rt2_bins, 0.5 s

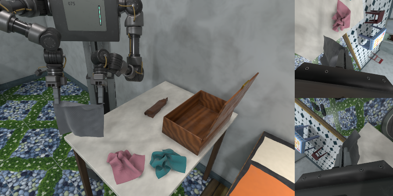R 515 -99 291, 42 0 -91, -91 0 -42, 3. L 513 99 290, 59 0 -81, 81 0 59, 2. Base. Camera 1259 246 822, -82 8 -57, 7 100 4

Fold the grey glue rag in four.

0 128 128 128 128 128 128 255 128 128 128 128 128 128 245 128 128 136
